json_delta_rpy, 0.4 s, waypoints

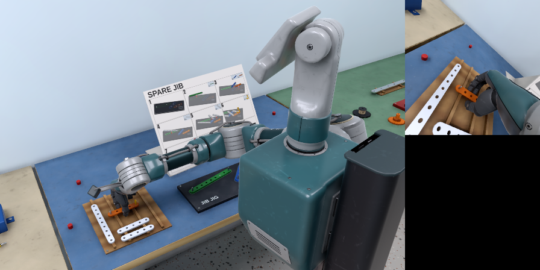R 538 166 822, 1 -1 -100, 98 -18 1, 22, tips 15 28 125, 24 65 125, 6 65 125, -9 40 66, -22 39 60. Base. Camera -286 535 1615, 65 -54 -53, -65 -76 -2

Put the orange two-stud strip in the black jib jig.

{"arm": {"position": {"x": 0.1, "y": -0.5, "z": -0.2}, "grip": 0.13, "thumb": {"thumb_x": 0.0, "thumb_y": 5.0, "thumb_z": 0.0}, "index": {"index_x": 0.0, "index_y": -4.0, "index_z": 0.0}, "middle": {"middle_x": 0.0, "middle_y": -5.0, "middle_z": 0.0}, "ring": {"ring_x": 0.0, "ring_y": 0.1, "ring_z": 0.0}, "little": {"little_x": 1.0, "little_y": 0.2, "little_z": -0.4}}, "base": {"forward": 0.1, "left": -0.1, "turn_left": 0.0}}
